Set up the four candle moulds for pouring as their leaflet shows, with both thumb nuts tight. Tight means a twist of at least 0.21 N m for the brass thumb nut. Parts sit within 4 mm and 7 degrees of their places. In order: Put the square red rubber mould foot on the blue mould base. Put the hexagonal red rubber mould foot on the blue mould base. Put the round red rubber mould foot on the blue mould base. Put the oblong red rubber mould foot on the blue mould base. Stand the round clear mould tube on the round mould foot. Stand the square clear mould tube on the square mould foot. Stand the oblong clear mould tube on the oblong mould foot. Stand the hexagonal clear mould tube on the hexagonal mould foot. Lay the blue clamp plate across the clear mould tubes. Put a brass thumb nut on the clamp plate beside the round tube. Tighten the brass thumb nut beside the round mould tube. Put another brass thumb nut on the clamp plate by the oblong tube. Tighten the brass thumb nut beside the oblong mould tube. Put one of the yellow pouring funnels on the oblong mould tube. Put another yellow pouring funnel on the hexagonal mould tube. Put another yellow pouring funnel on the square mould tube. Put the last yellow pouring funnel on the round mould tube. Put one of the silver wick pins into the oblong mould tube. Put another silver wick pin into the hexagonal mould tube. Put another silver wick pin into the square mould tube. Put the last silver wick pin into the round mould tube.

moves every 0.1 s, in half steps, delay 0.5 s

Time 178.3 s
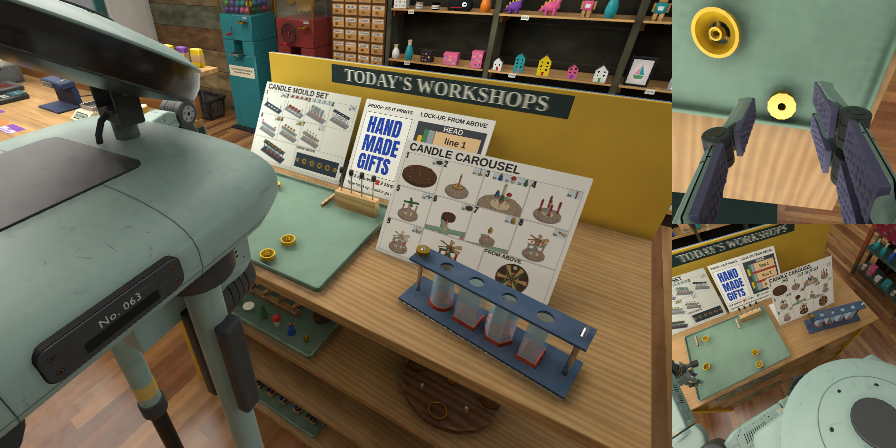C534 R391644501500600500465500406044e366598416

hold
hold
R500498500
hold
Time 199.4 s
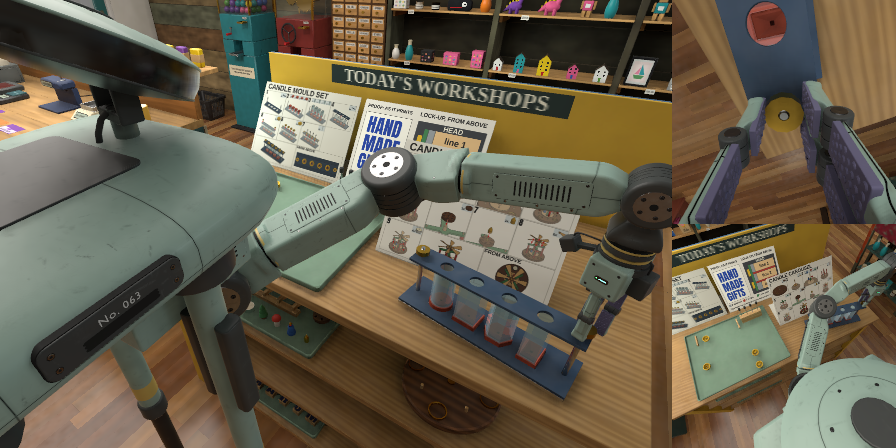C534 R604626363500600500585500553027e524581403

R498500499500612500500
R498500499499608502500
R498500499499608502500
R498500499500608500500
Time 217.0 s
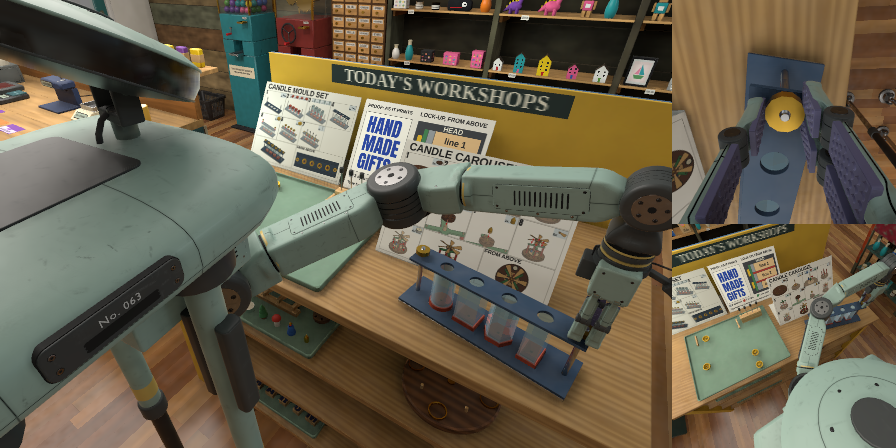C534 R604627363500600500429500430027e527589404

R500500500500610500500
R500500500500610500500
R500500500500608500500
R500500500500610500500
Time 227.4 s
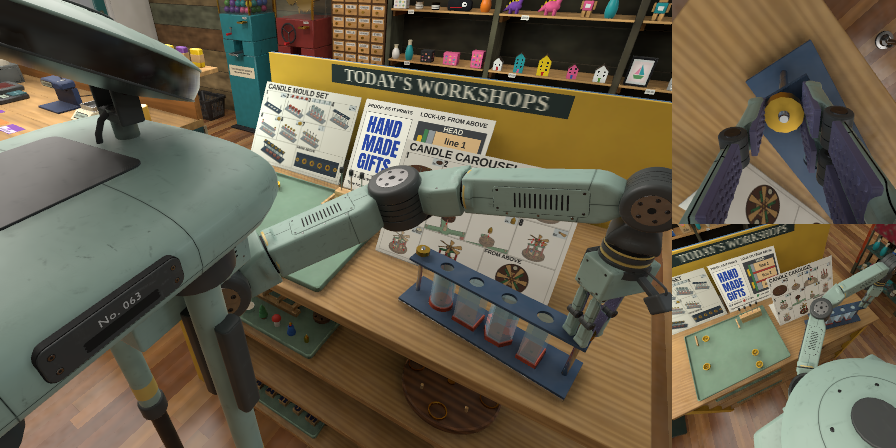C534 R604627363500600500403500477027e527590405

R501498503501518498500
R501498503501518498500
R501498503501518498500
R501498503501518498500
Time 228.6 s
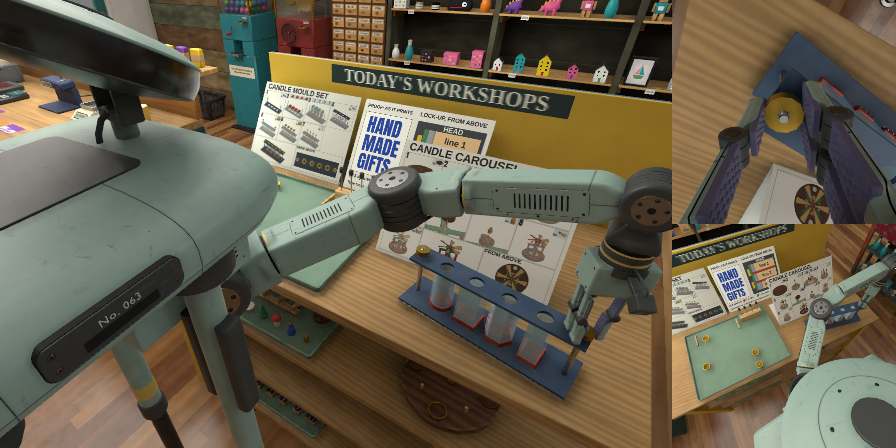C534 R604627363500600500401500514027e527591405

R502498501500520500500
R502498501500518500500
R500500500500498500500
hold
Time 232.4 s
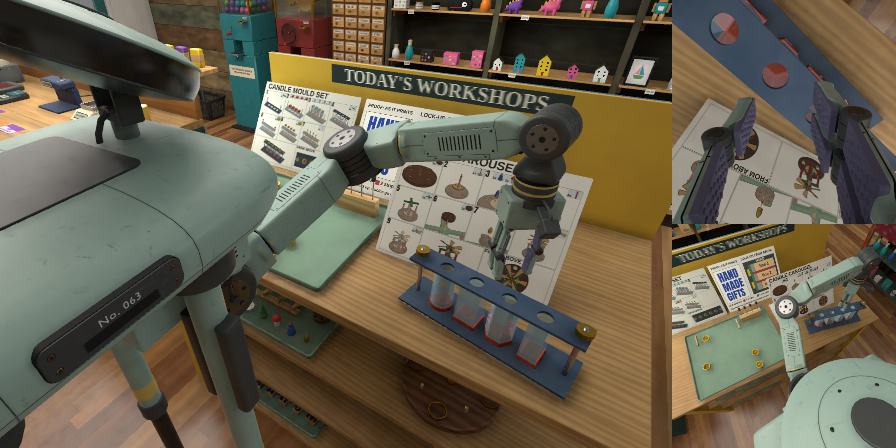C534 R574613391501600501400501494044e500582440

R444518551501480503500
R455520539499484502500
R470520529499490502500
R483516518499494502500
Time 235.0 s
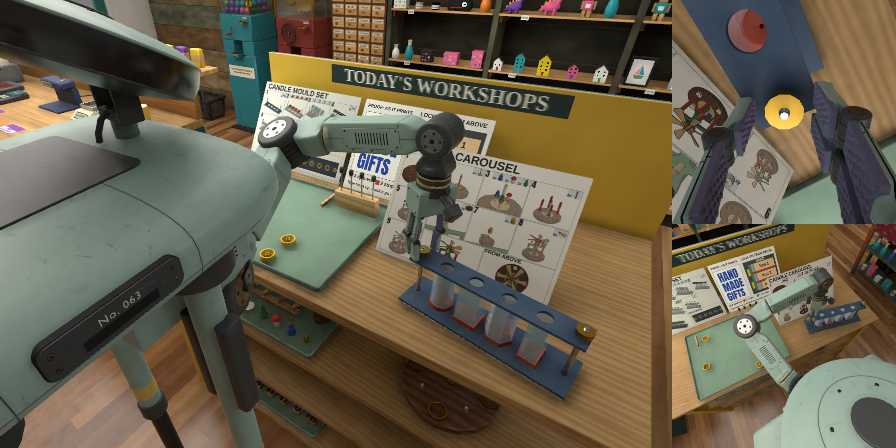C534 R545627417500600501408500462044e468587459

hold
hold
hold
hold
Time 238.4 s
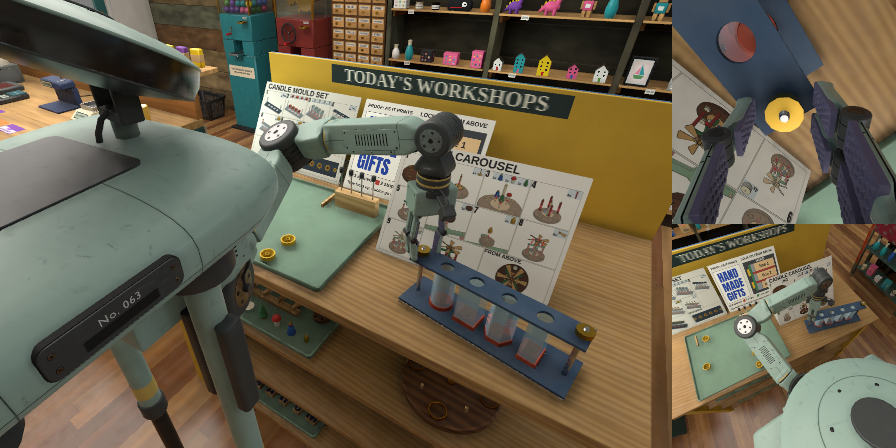C534 R545626417500600499403500477044e468589460

R476456514
R450456527
R426472543
R409492552e393492511
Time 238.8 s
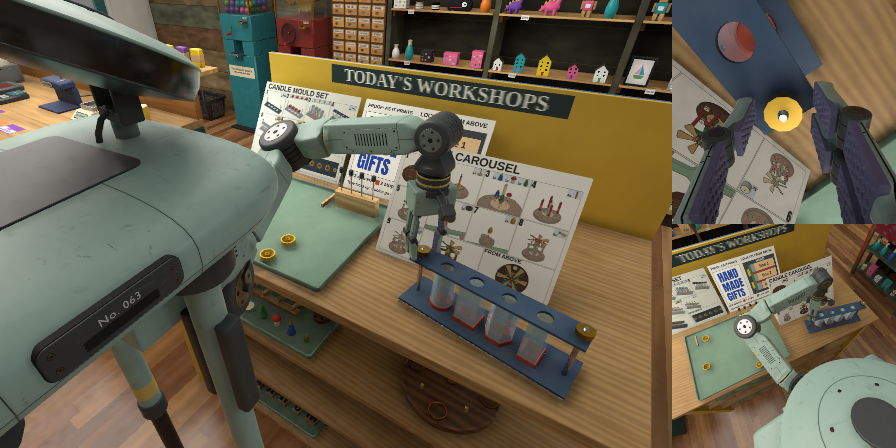C534 R545625417500600500403500477048e468588459

R403510556e379498508
R400516556e376504500
R402522557e375506490
R402526557e376504481
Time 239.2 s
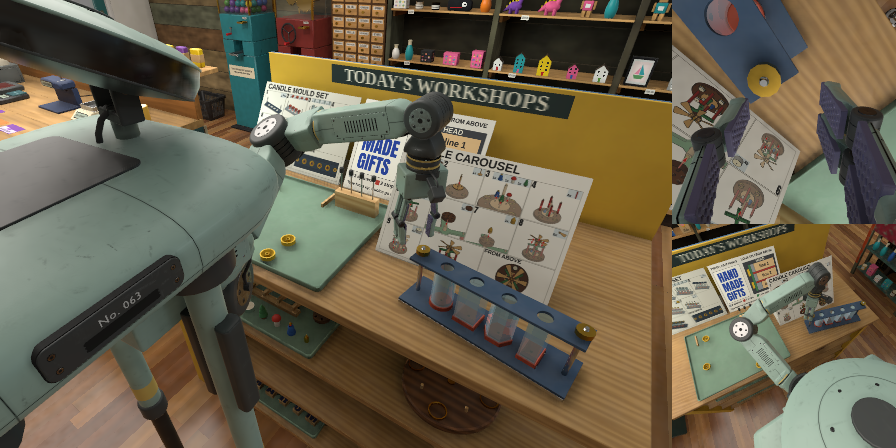C534 R535617422500600500403500477054e459586461

R405528555e381504471
R404532557e387518469
R408534554e393514459
R405538555e396518453
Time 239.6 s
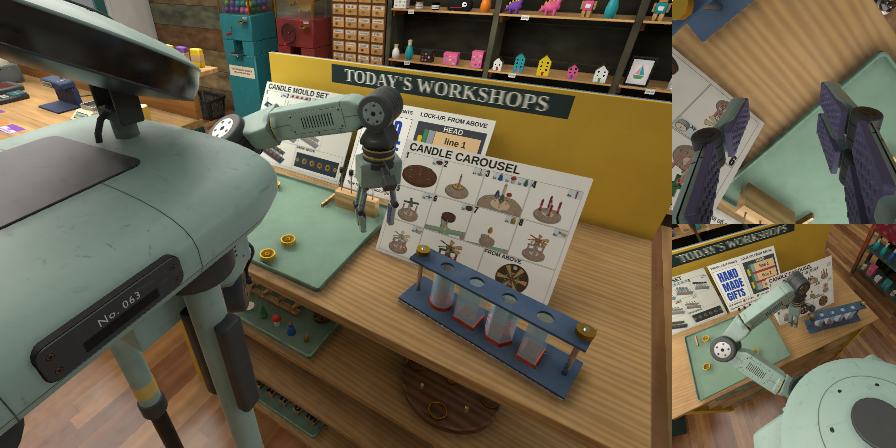C534 R514620434501600500403501477054e432586461

R406542553e401508443
R409544552e410514443
R413544550e422516443
R422542546e435506443
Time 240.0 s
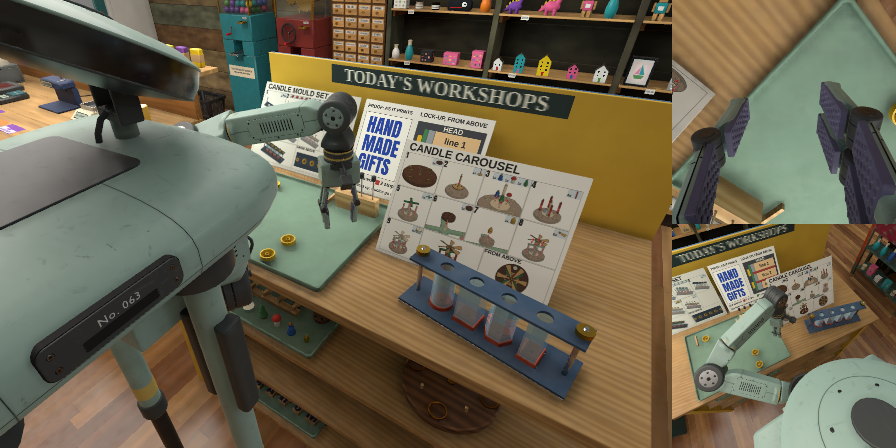C534 R494627446501600500403501477054e407589454

R436542537e452508455
R452540528
R470536517
R486528508
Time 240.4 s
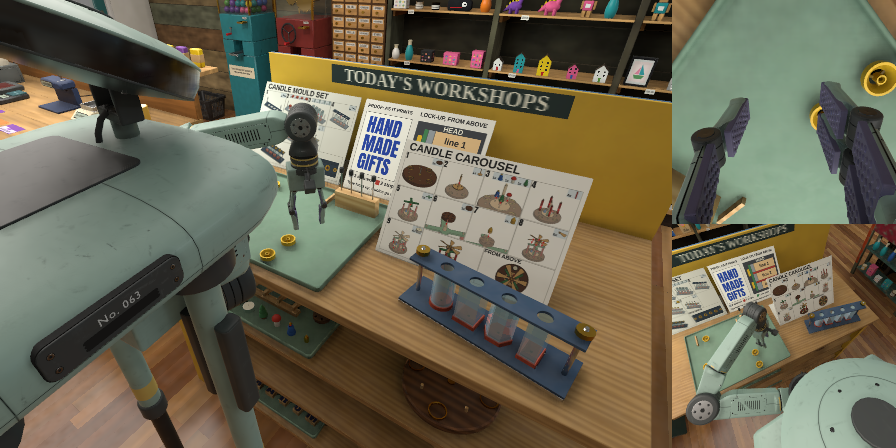C534 R475636457500600500403500477054e388593442

R496516503
hold
R500500500
hold
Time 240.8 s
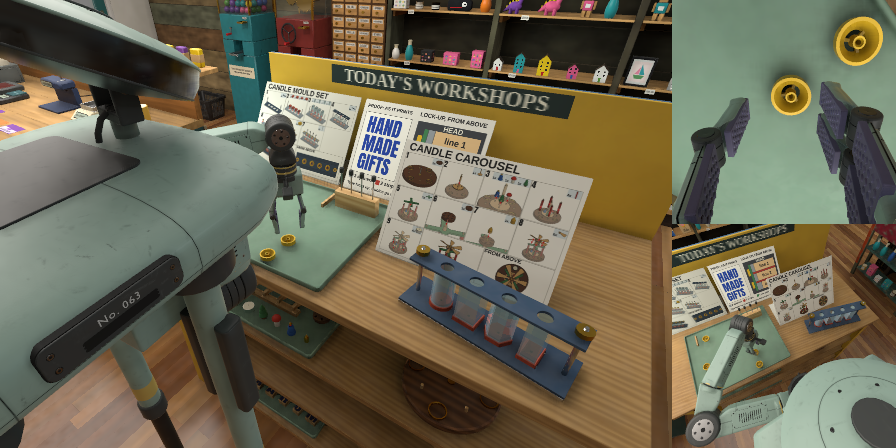C534 R464644463500600499403500477054e379596435

hold
hold
R500502500
R499504502
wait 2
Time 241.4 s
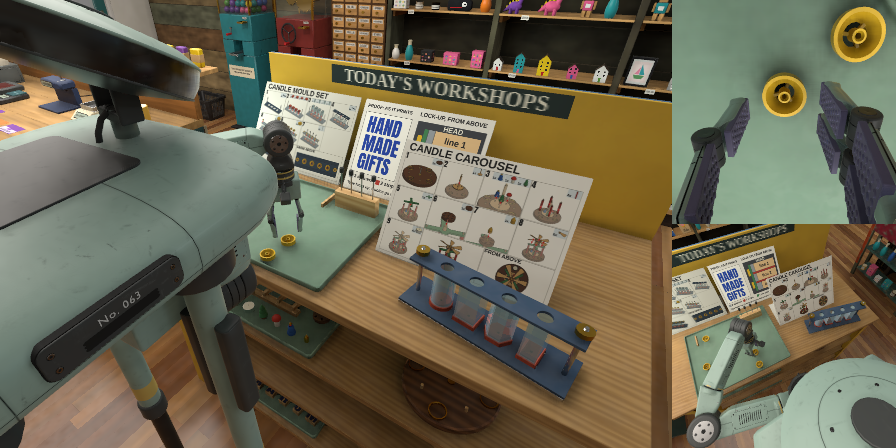C534 R464646463500600500403500477054e379597435

hold
R501516498
R501532498
R500534500
R500526500
R500516500
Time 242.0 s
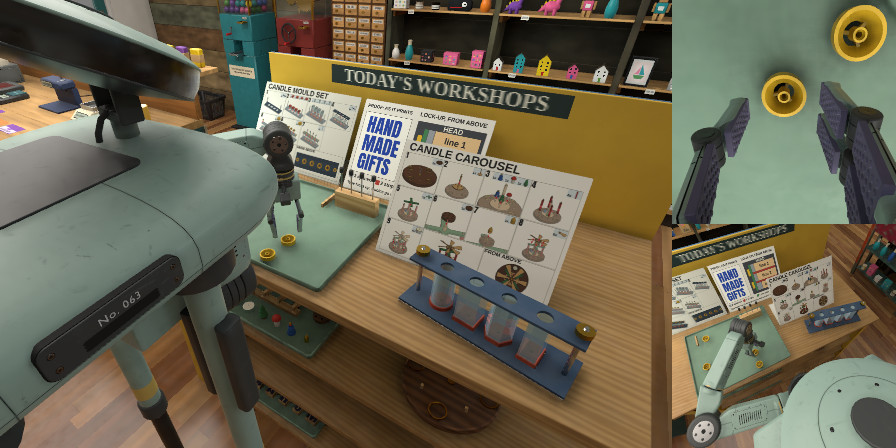C534 R463647464500600500403500477054e379598435

R500510500
R500504500
hold
hold
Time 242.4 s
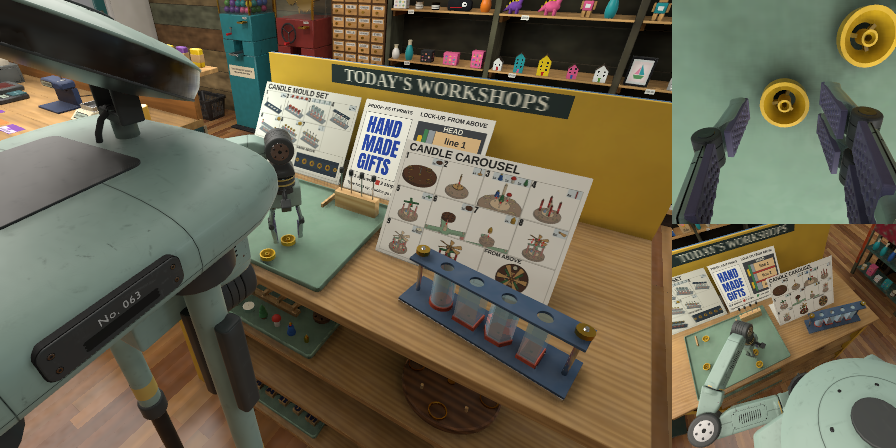C534 R463652464500600500403500477054e378601435

R500500500500500500474
hold
hold
hold
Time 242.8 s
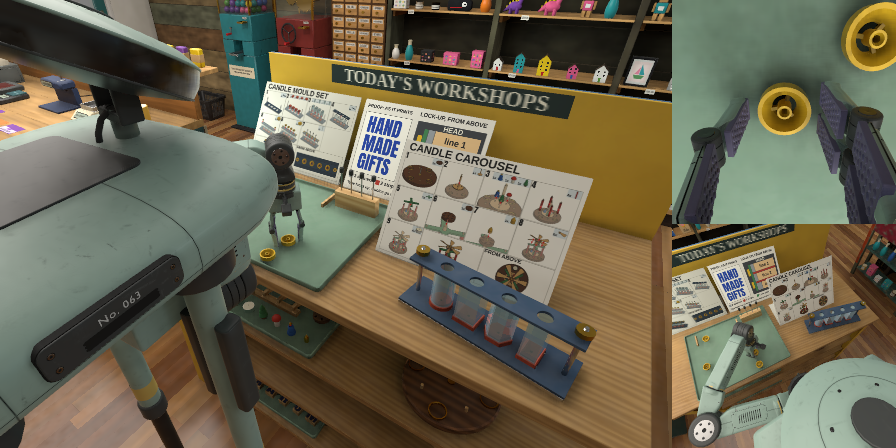C534 R463654464500600500403500477054e378601435

hold
hold
hold
hold
hold
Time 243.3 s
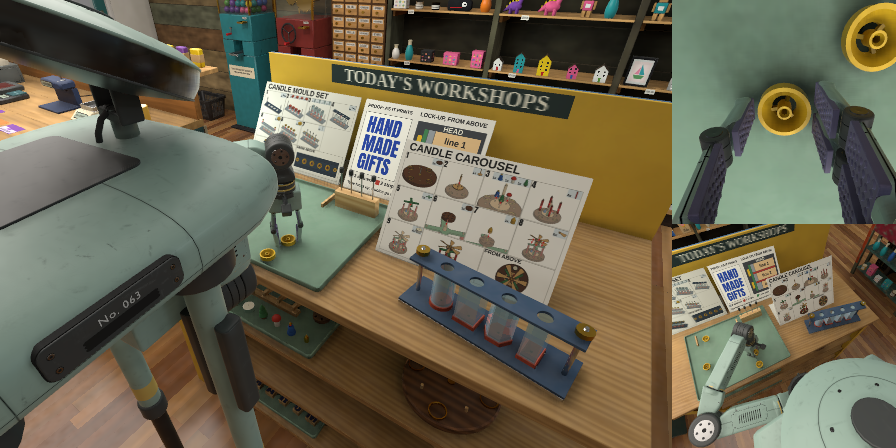C534 R463654464500600500403500477039e378601435

hold
R507486495
R518470487
R537458475
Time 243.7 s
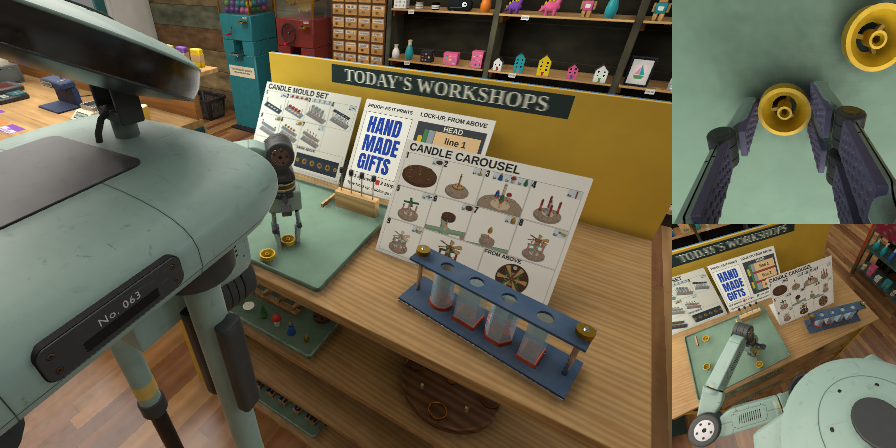C534 R463654464500600500403500477038e378601435

R554454461
R568452451500498500500
R576450446
R578450447
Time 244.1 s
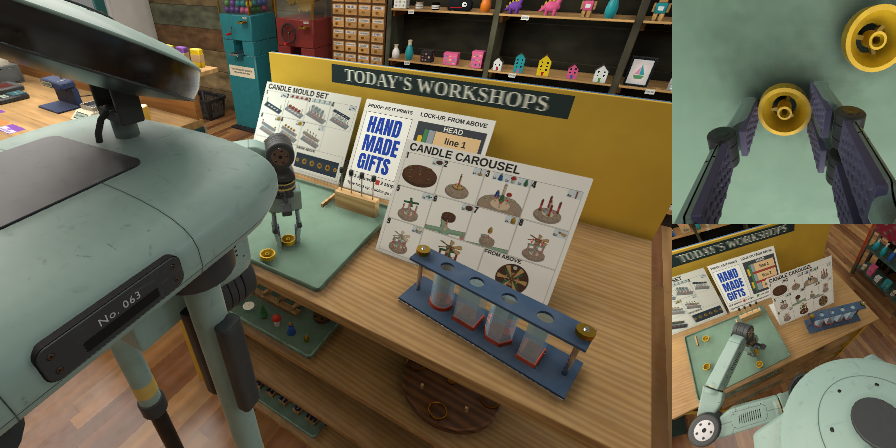C534 R465652463500600500403500477038e379600436

R581448445
R580450446498498499500
R579450445e587472537
R580452444e591482537
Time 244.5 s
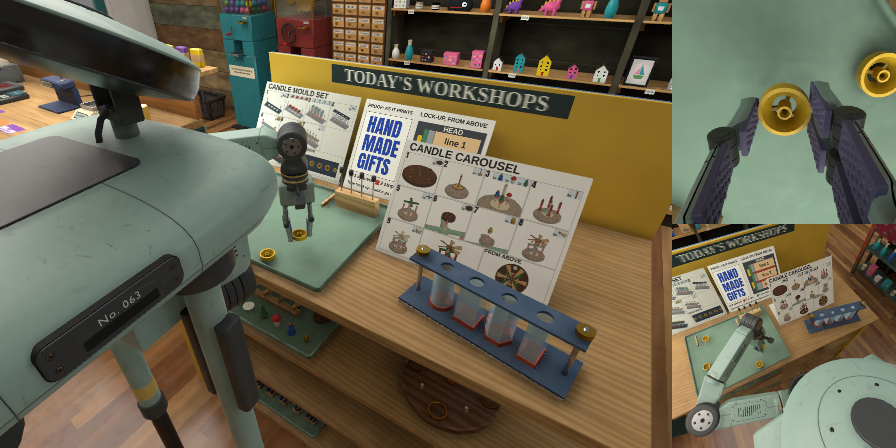C534 R477642454499600501403500476038e390590443

R581454445e601492540
R582452443500498500500e605482529
R582454443e607482521
R582456443e610484513
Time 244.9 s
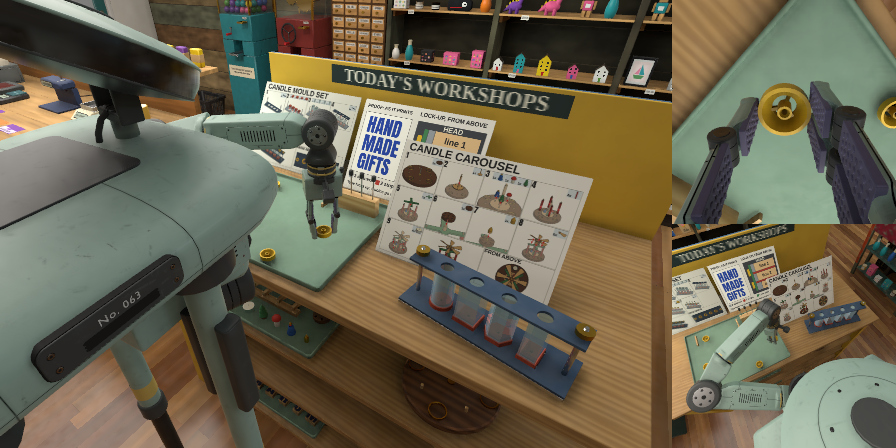C534 R494631443499600500403499475038e407581450

R582456443e606480502
R582460443499498497500e610490500
R582464443e608488491
R588472441e613494485
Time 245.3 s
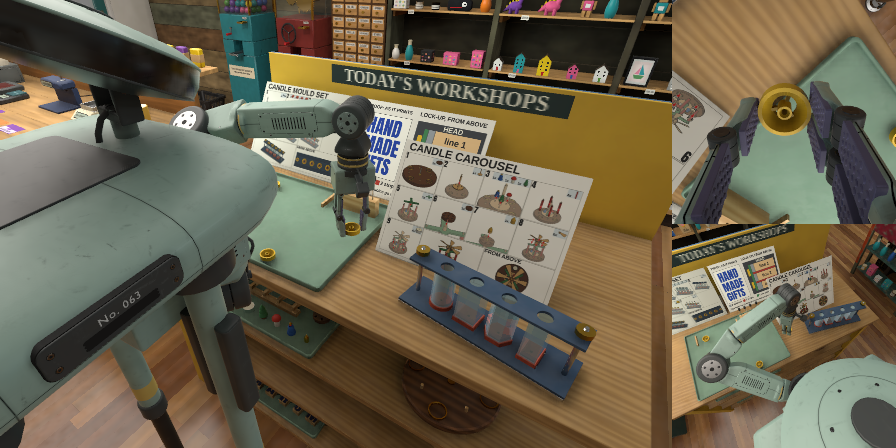C534 R511621431499600500403499474038e429577456

R589484439500498500500e616502477
R591498436e608500471
R587508439501498498500e594492463
R588512437e598508463
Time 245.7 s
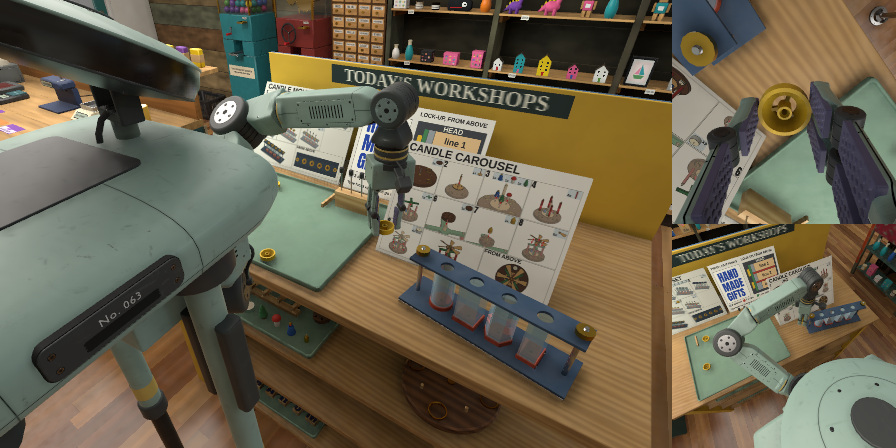C534 R528612418500600500404500474038e453574456

R590516438e602526461
R591518439e597522453
R589518439501498498500
R589518439
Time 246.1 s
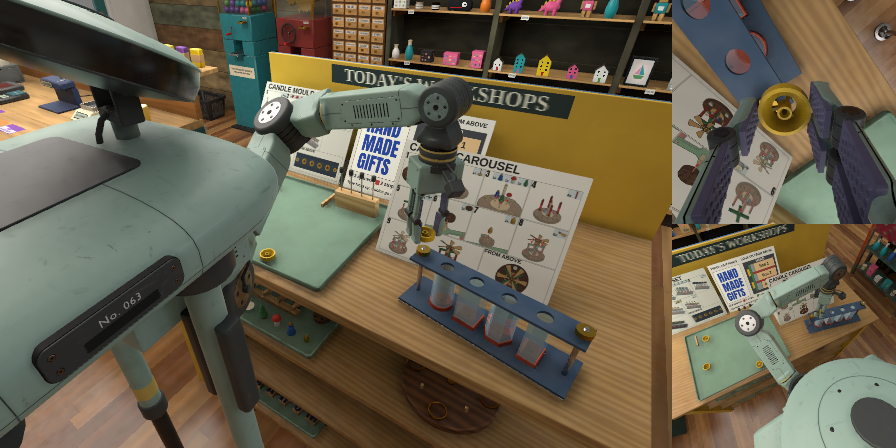C534 R547609405499600500404499473038e476573449

R587520443
R583522446499498497500
R576522451
R561526461
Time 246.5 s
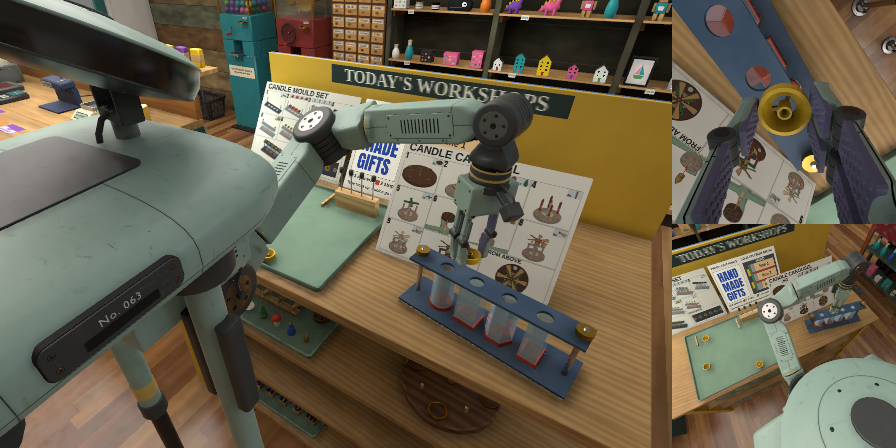C534 R569613390498600500404499472038e498577439

R545530472
R527530485
R513526493
hold
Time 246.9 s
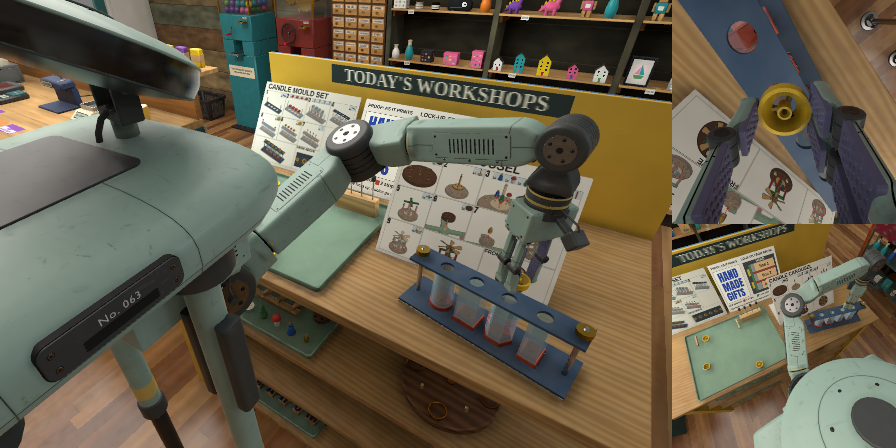C534 R584616379499600500405499470038e513579424

R501504503
hold
hold
hold
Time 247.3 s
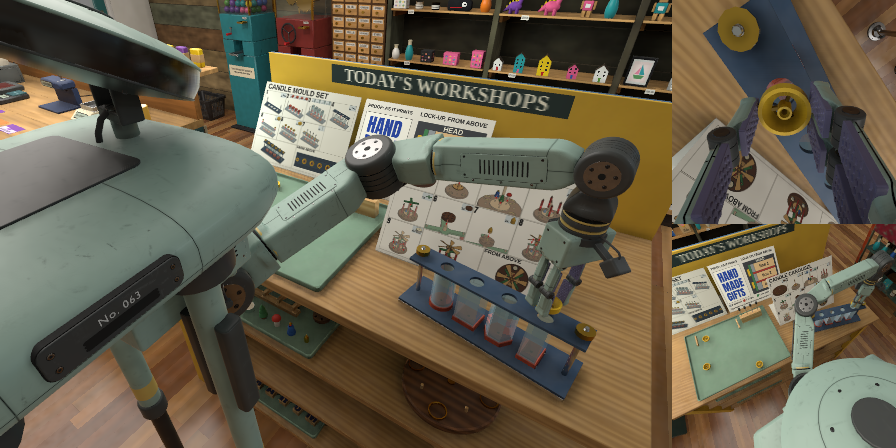C534 R592622373499600500405499470038e518582419

R500504500
R500506500
R500510500
R500510500
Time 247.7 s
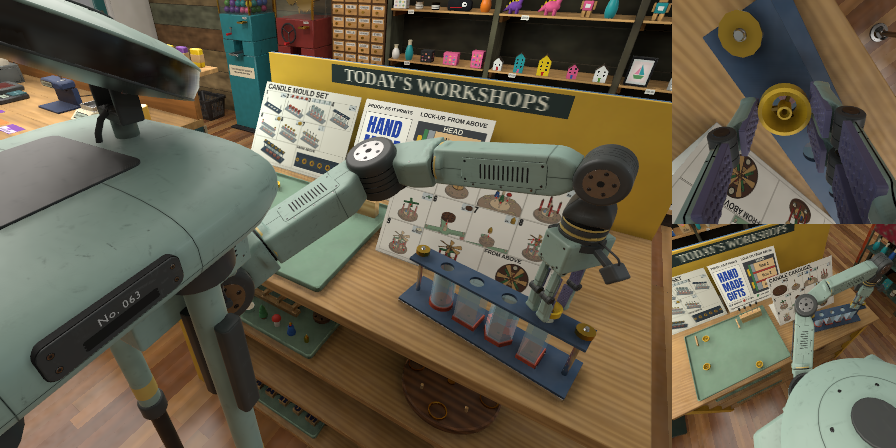C534 R593623374500600500405500470038e518583419

R500512500
R500512500
R500510500
R500506500
R500504500
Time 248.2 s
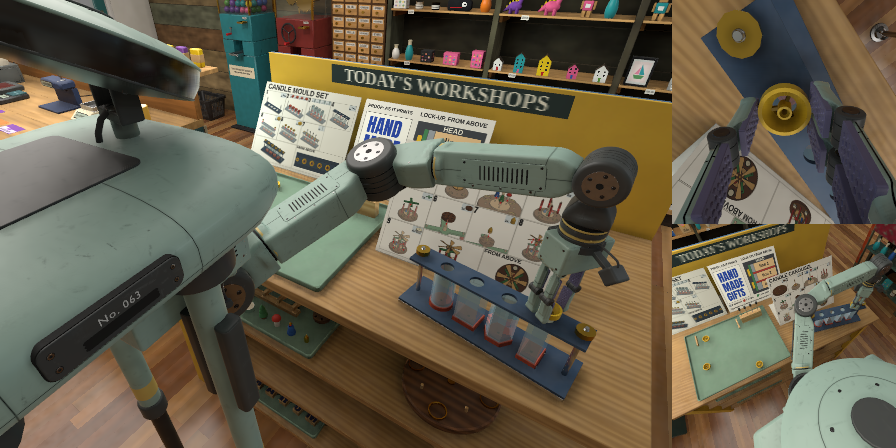C534 R593625373500600500404500470038e518583420

R500504500
R500506500
hold
R500498500
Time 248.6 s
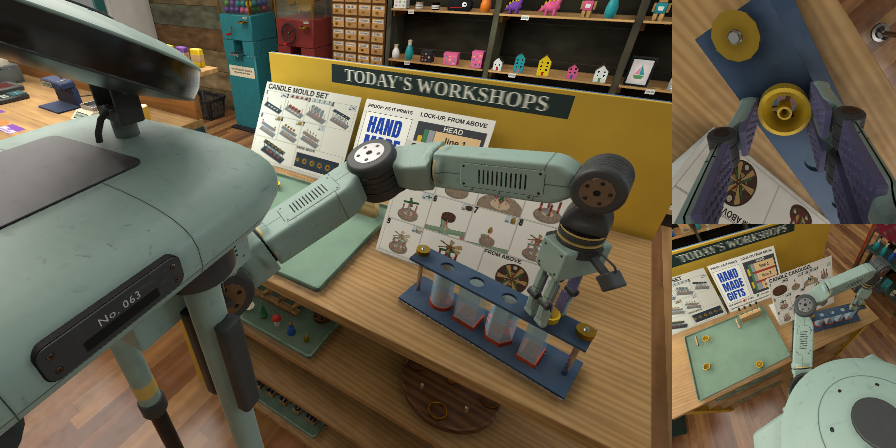C534 R593627373500600500405500470038e518584420

hold
hold
hold
hold
hold
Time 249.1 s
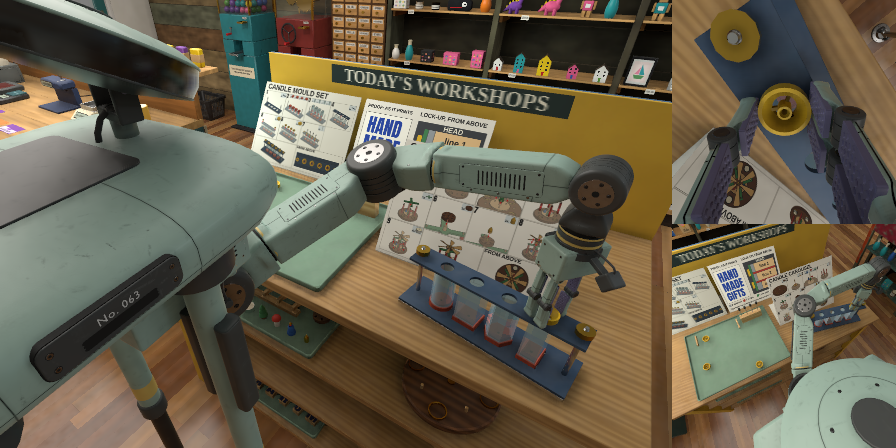C534 R593627374500600500405500470038e518584420

R500498500500500500516
hold
hold
hold
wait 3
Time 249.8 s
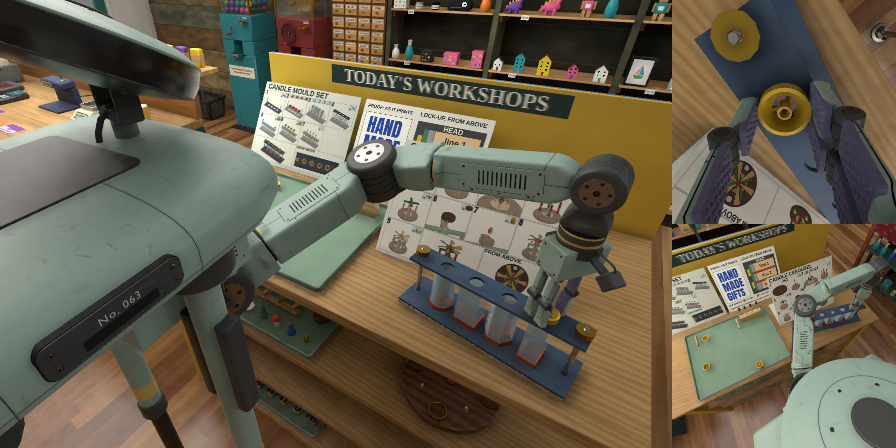C534 R593627374500600500405500470039e518584420

hold
hold
hold
hold
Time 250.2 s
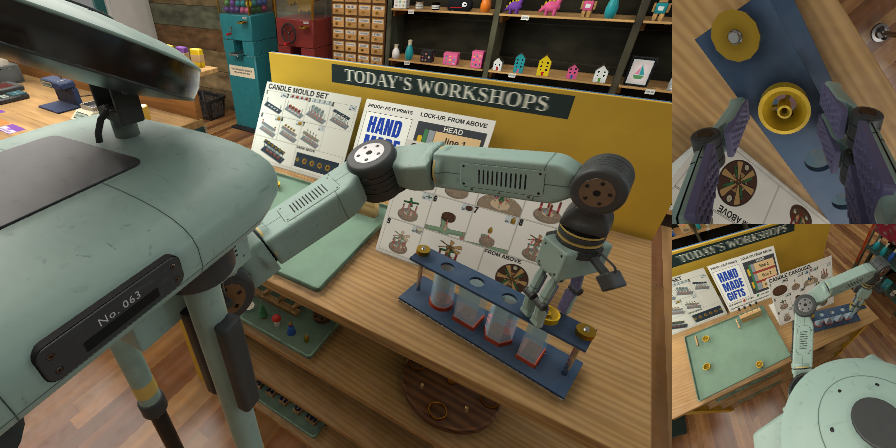C534 R593627373500600500404500470054e518584420

hold
R496482503
R489466508498502499500
R470458525498506499500
R449464542500510500500
R430472555500514500500
R421478564500518500500
R415482567500518500500
R412482568501518503500
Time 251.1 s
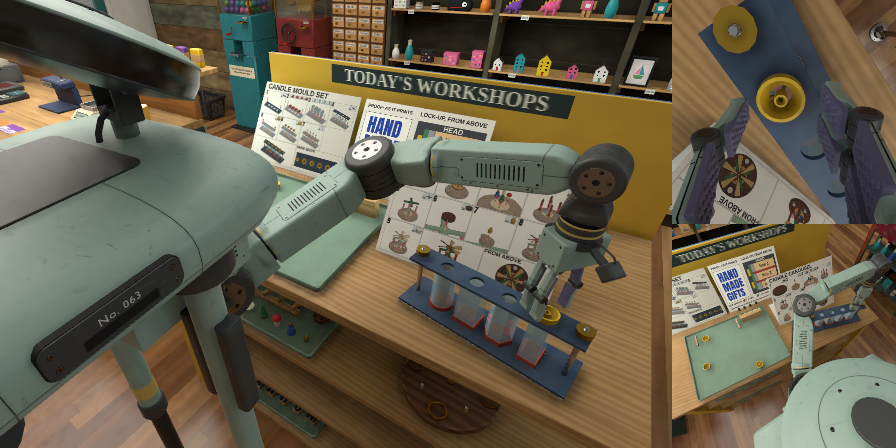C534 R590621376500600500404500472054e515582423

R410484567501520503500
R411484565501520503500
R408486566499518502500
R410488562499518502500
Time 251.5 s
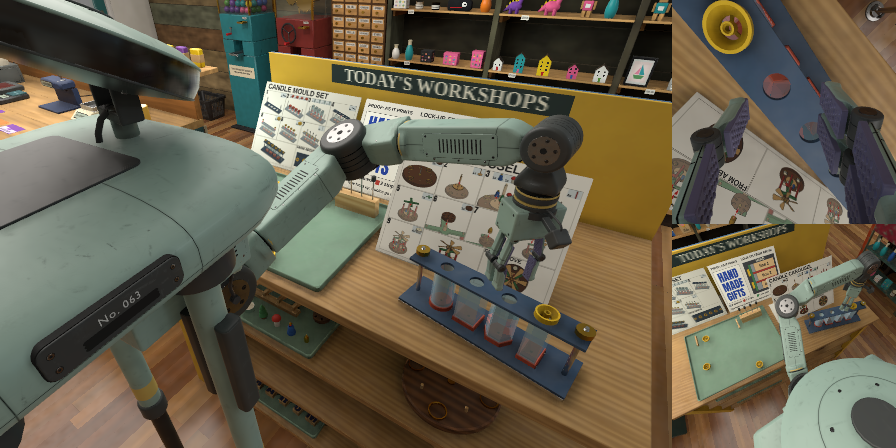C534 R574616388502600500401501484054e501579437

R409490561501518503500
R408492559501518503500
R404498557501520503500e395502528
R405504555501520503500e388498520
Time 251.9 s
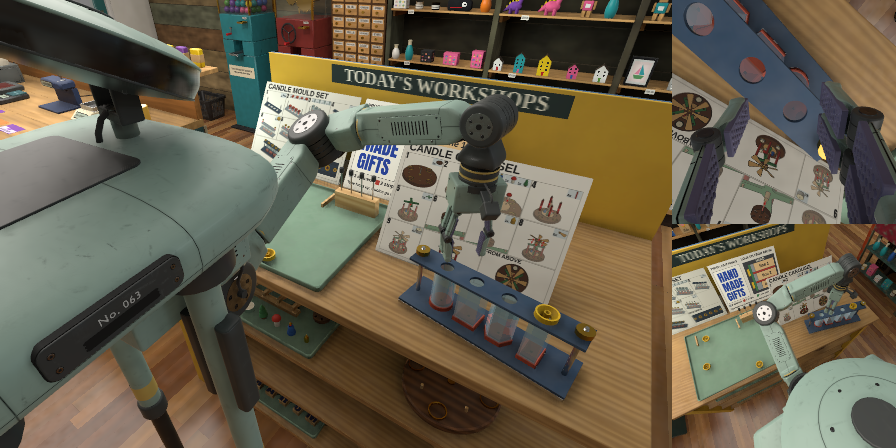C534 R555613402501600500400501498054e483580450

R405514552498518503500e383500513
R404526549498518503500e382514510
R403534547499518502500e376512500
R402536544501518503500e372508488
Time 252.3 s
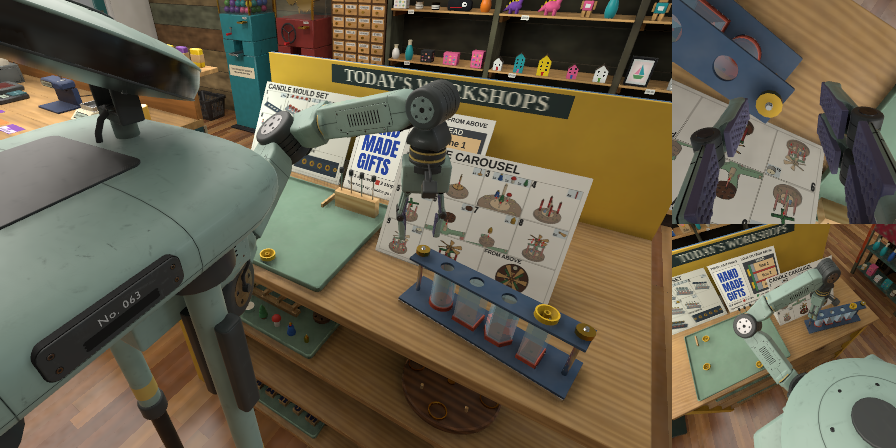C534 R532611416501600500401501513054e462582459

R404534540501518503500e375508478
R401536541499518502500e372514467
R402538540499518502500e373514457
R402540537500518500500e378516448
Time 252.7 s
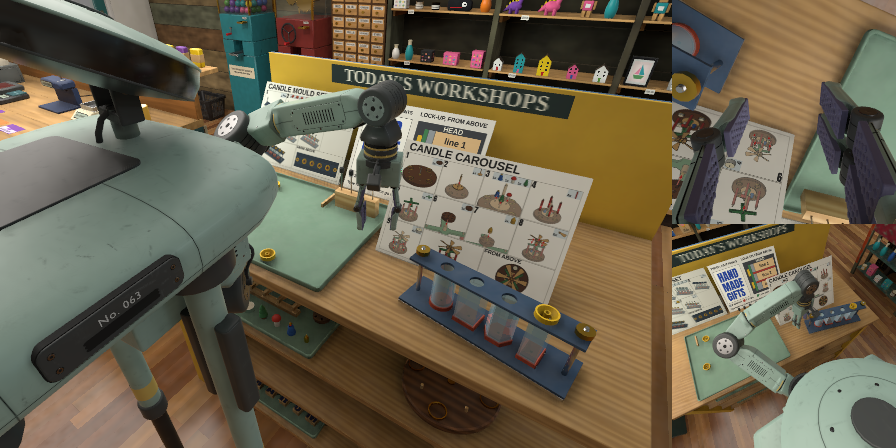C534 R512617426501600500403501526054e436585461

R404540533502516501500e385516438
R405540532501516503500e389516429
R406540533499516502500e401516422
R405540532499516502500e405520415
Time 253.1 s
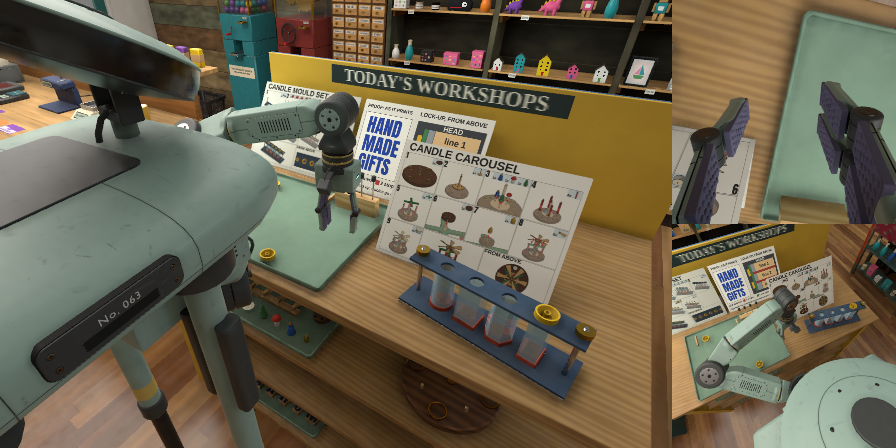C534 R494624434501600500407501537054e409587454

R408540529500516500500e416510408
R420536524502514501500e435508416
R435536519501512503500e452522441
R453538515501508503500e468536466
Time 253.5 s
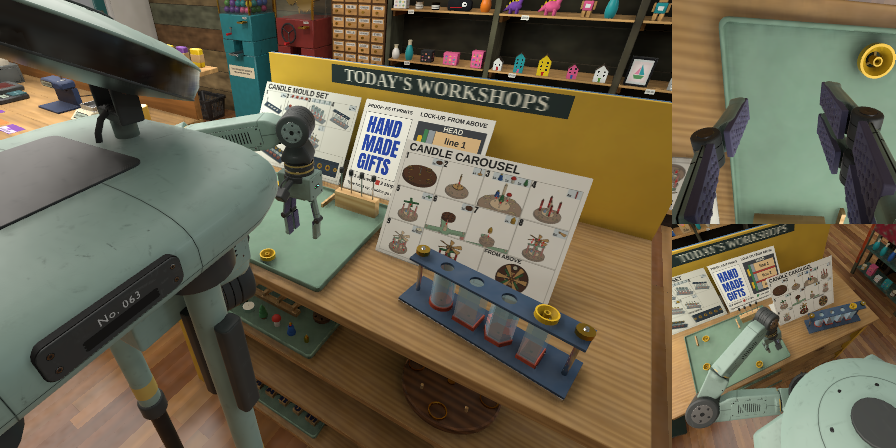C534 R474632441501600500413501548054e385592439

R472534509502506501500e483528481
R488524505
R497512501
R500504500
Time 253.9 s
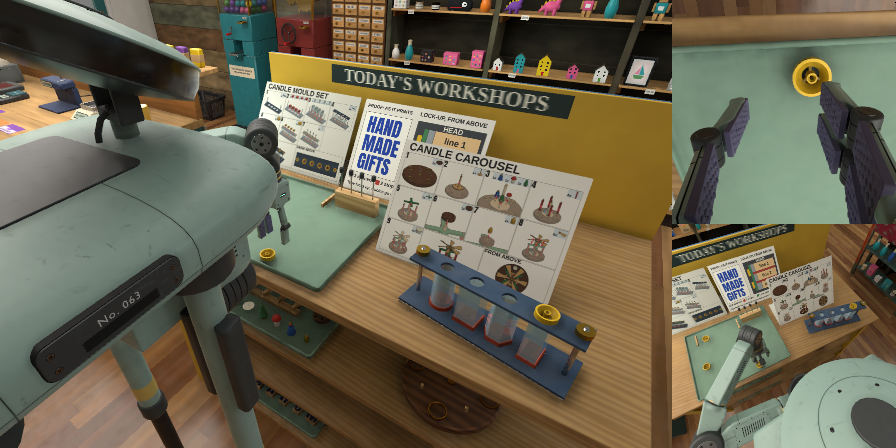C534 R456641446501600499418501557054e370596422

hold
hold
R500516500
R500532500
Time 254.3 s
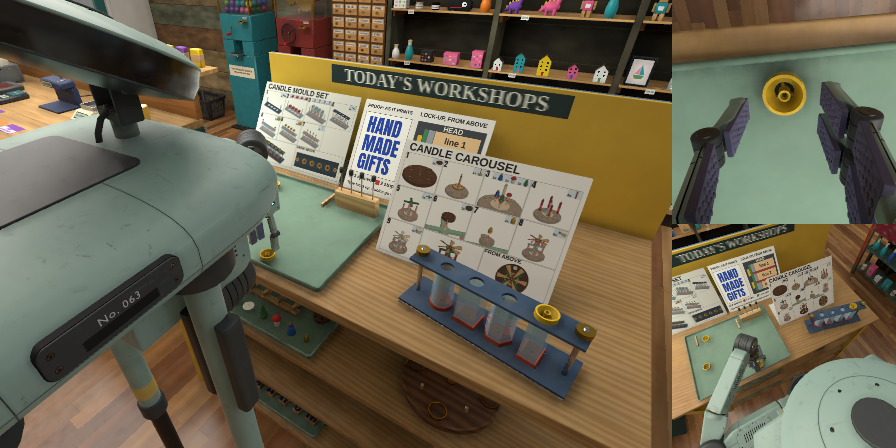C534 R452646447500600500420500560054e368601419

R500534500
R500526500
R500518500
R499512502
hold
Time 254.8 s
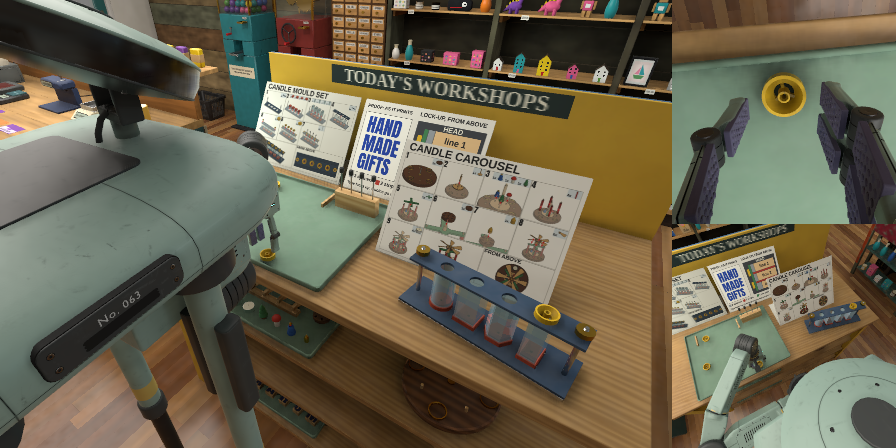C534 R452649448500600500420500560054e367602419

hold
hold
R500500500499500502474
hold
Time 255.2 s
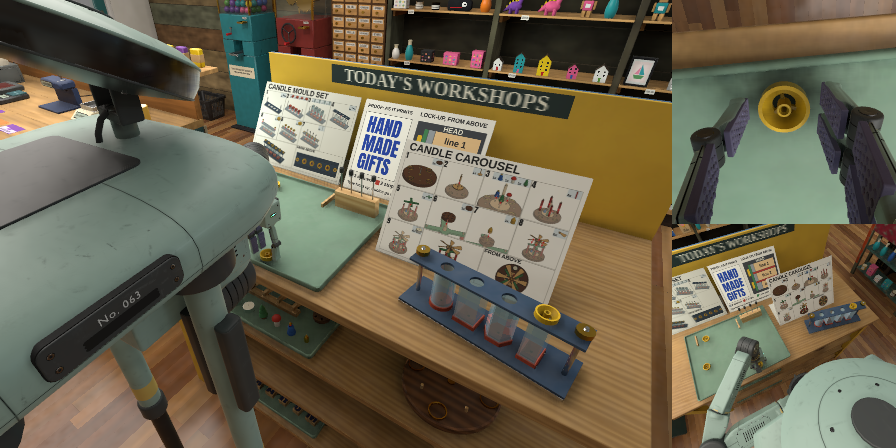C534 R452654448500600500420500560054e367605420

hold
hold
hold
hold
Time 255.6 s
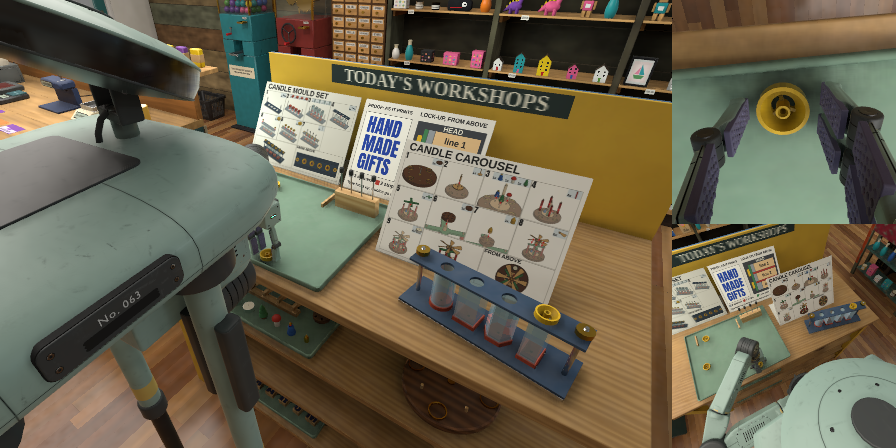C534 R452654448500600500420500560054e367604420

hold
hold
hold
hold
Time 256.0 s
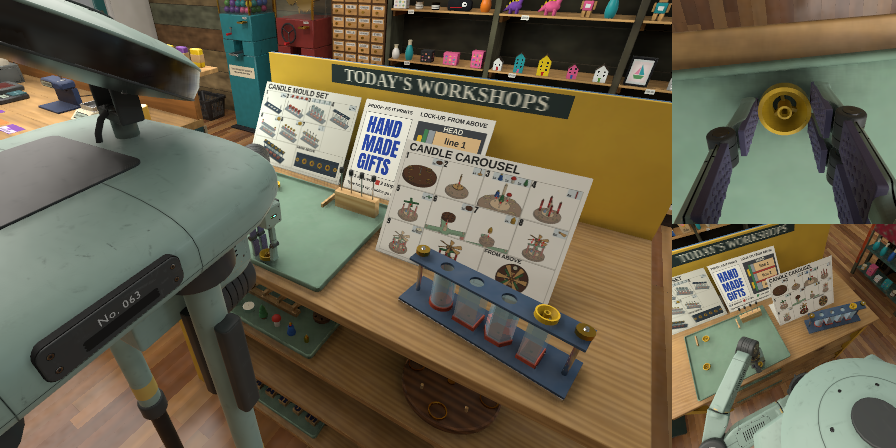C534 R452654448499600500420500560039e367604420

R503482499
R508462498501500498500
R524448493501498498500
R545444489500496500500
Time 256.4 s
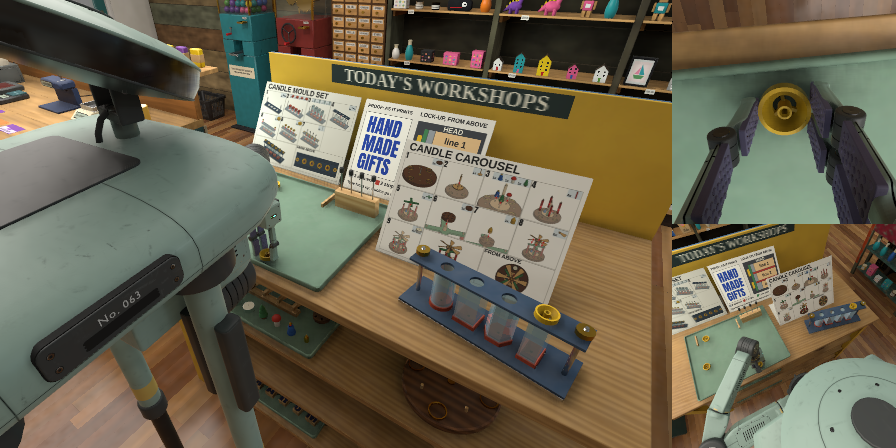C534 R452654448499600500420500560038e367604420

R572444483499494502500e554434555
R590450479498492499500e569428561
R597452474498492499500e579428560
R598452472499492497500e584438558
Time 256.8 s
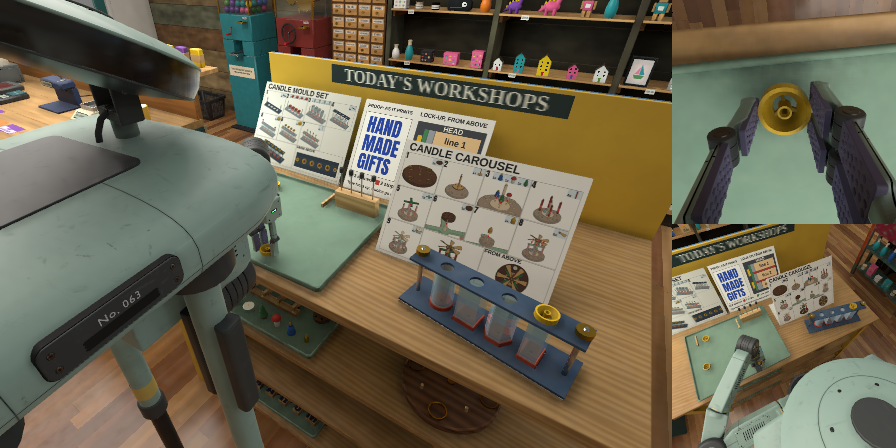C534 R454647447500600500419500559038e369601421

R598452472499492497500e593464568
R595454473499492497500e596476565
R597454469500492500500e606482564
R595456468500492500500e611490560
